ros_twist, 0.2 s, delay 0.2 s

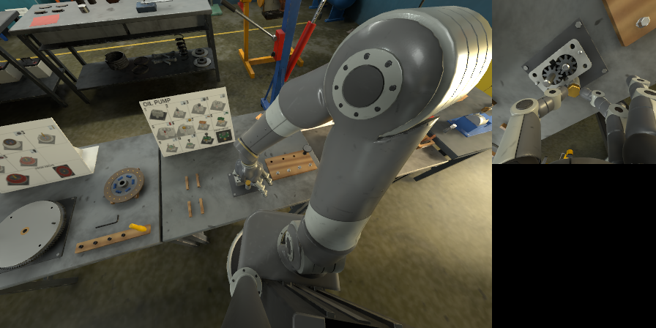R 322 199 79, 0 0 -100, -25 -97 0, 20, tips 0 -23 175, 30 101 174, 0 21 178, -30 95 176. Base. Head 8 60. Camera 6 166 791, 50 7 -87, 14 -99 0

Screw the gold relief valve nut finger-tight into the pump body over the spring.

twist: {linear: {x: 0.000, y: 0.000, z: 0.000}, angular: {x: 0.00, y: 0.00, z: 1.63}}
gripper: {position: 0.035}
thumb: {thumb_x: 0.000, thumb_y: -0.014, thumb_z: 0.005}
index: {index_x: 0.000, index_y: 0.073, index_z: -0.049}
middle: {middle_x: 0.000, middle_y: 0.026, middle_z: -0.001}
ring: {ring_x: 0.000, ring_y: 0.075, ring_z: -0.039}
cmd_vel: {linear: {x: 0.000, y: 0.000}, angular: {z: 0.00}}
head: {pan: 0.00, tilt: 0.00}
